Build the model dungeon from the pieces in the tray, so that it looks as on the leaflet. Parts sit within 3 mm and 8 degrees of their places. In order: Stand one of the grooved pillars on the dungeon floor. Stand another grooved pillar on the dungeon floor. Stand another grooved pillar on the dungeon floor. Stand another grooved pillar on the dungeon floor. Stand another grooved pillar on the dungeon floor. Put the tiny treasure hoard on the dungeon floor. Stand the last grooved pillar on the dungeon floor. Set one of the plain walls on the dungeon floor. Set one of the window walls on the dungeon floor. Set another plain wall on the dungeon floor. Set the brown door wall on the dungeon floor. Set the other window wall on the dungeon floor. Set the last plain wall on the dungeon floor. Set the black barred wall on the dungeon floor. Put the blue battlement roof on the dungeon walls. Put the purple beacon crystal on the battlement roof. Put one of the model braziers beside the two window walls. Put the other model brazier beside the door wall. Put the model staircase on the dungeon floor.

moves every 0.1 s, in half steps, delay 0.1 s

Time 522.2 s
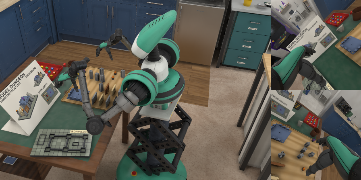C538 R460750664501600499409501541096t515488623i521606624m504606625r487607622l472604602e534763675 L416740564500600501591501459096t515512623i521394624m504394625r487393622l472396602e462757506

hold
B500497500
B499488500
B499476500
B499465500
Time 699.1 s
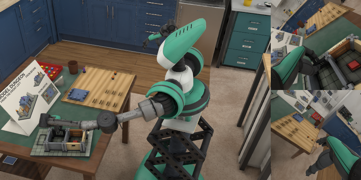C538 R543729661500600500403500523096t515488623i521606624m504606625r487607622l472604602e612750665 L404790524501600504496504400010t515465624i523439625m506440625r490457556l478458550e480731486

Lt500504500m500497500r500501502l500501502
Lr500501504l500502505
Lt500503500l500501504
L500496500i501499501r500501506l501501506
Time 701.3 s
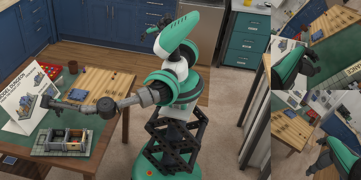C538 R540729689500600500403500523096t515488623i521606624m504606625r487607622l472604602e609750694 L401780553501600504495504400020t515471625i524437626m506436625r490460566l478461560e477727510

B535442499
B534444499
B532447499
B528453499
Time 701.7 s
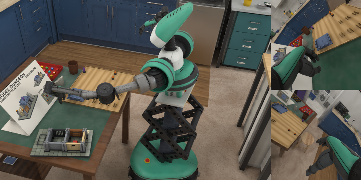C538 R538729718500600500403500523096t515488623i521606624m504606625r487607622l472604602e607750722 L398780582501600503495504400020t515471625i524437626m506436625r490460566l478461560e473727539

B524460500
B520468500
B514477499
B508487499
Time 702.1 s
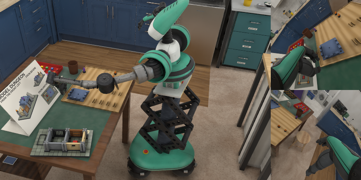C538 R536729739500600499403500523096t515488623i521606624m504606625r487607622l472604602e605750742 L396779603501600503495503400020t515471625i524437626m506436625r490460566l478461560e471727559

hold
hold
hold
hold
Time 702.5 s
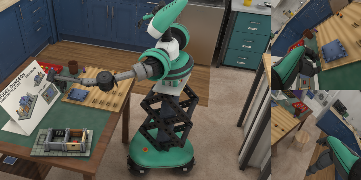C538 R535729742500600500403500524096t515488623i521606624m504606625r487607622l472604602e604750746 L395780607501600503495504400020t515471625i524437626m506436625r490460566l478461560e470727563

hold
hold
hold
hold
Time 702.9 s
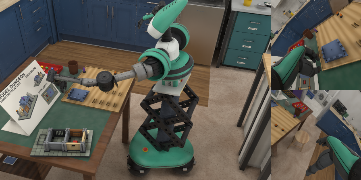C538 R535729742500600500403500524096t515488623i521606624m504606625r487607622l472604602e604750746 L395780607501600503495504400020t515471625i524437626m506436625r490460566l478461560e470727563

L502496501500494500500
L506496507500488500500
L511502510498480499500
L515508512498472499500
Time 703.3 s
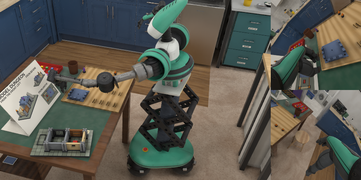C538 R535729742500600500403500524096t515488623i521606624m504606625r487607622l472604602e604750746 L396779607501600503499503400020t515471625i524437626m506436625r490460566l478461560e472727560

L517512513498468499500
L518514515500466500500
L519514518500464500500
L519514518498464499500
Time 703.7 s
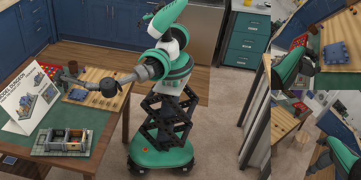C538 R535729742500600500403500524096t515488623i521606624m504606625r487607622l472604602e604750746 L399782610501600503521502402020t515471625i524437626m506436625r490460566l478461560e476729550

L519514518498464499500
L518514515500464500500
L518516515500464500500
L520516516498464499500
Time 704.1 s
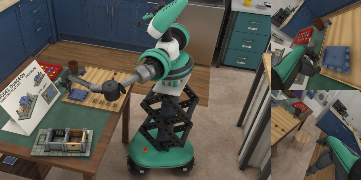C538 R535729742500600500403500524096t515488623i521606624m504606625r487607622l472604602e604750746 L403785614501600502546501411020t515471625i524437626m506436625r490460566l478461560e481728543

L519514518498464499500
L517514517500464500500
L519514518500464500500e502492494
L519514518498464499500
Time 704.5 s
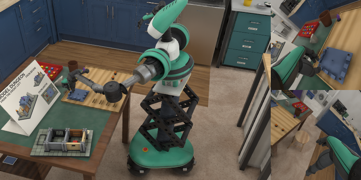C538 R535729742500600500403500524096t515488623i521606624m504606625r487607622l472604602e604750746 L407788617501600502567501426020t515471625i524437626m506436625r490460566l478461560e483728540

L517512517497462501500
L519514518497462501500
L520516516500464500500
L518516515500464500500
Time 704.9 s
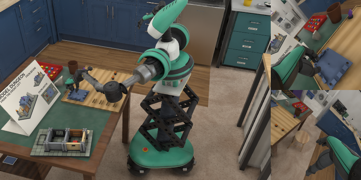C538 R535729742500600500403500524096t515488623i521606624m504606625r487607622l472604602e604750746 L411791621500600500584500446020t515471625i524437626m506436625r490460566l478461560e483727541

L517514517500466500500
L515510516499470502500
L511514510499478502500
L508516507498486499500
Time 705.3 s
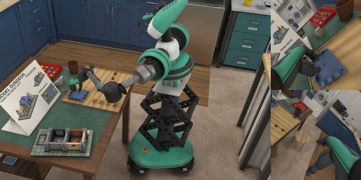C538 R535729742500600500403500524096t515488623i521606624m504606625r487607622l472604602e604750746 L415794624500600501595501468020t515471625i524437626m506436625r490460566l478461560e481730543

L503512503
L502504501500498500500
hold
hold
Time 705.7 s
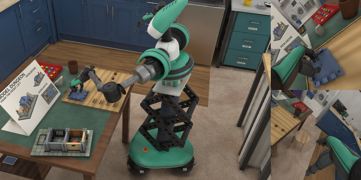C538 R535729742500600500403500524096t515488623i521606624m504606625r487607622l472604602e604750746 L416796625500600500597500474020t515471625i524437626m506436625r490460566l478461560e481732545

L500498500
hold
hold
L499500502
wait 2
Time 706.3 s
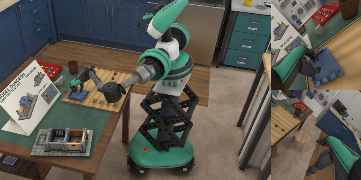C538 R535729742500600500403500524096t515488623i521606624m504606625r487607622l472604602e604750746 L416796625500600500597500474020t515471625i524437626m506436625r490460566l478461560e481732545

hold
Lt500502500i500496500
Lt499516502i501479500m500489501r500500506l501501501
Lt499540498i500458495m500466499r498492526l501502514
Lt500555487i499445485m499446490r495456547l497480540
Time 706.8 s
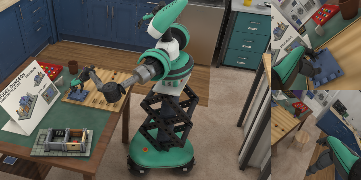C538 R535729742500600500403500524096t515488623i521606624m504606625r487607622l472604602e604750746 L416796626500600500597500474038t515479626i525424626m506430626r490461570l479461561e481732545

Lt499548481i497455481m498452485r497417534l492438539
Li497474486m498466484r499425514l489416509
Lt501511491i498490493r499454494l494437488
Lt501504496r501481491l498470481
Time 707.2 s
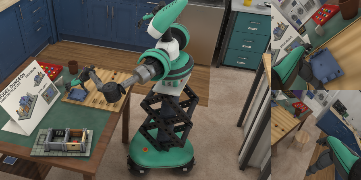C538 R535729742500600500403500524096t515488623i521606624m504606625r487607622l472604602e604750746 L416796626500600500597500474096t514533609i522372608m504374611r487382611l470392598e481732545

Ll500491491
L500508500t500497503i500505504m500505504r500501502l502501501
L498522499t500496504
L498532499500498500500t500491508i500510508m500510508r500510508l502508508
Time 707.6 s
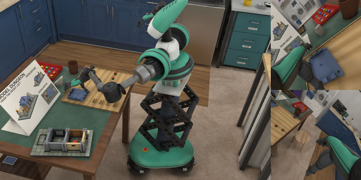C538 R535729742500600500403500524096t515488623i521606624m504606625r487607622l472604602e604750746 L416797626500600500597500474096t515534608i521373609m504372611r488372608l471379588e481732545

L498534499t500489508i500511508m500511508r500508506l501505505
L500526500t500490507i500509507m500505504l500505504
Lt500494503i500504503m500505503r500505503
Lt500501500i500500499m499500500r500505503l500503502
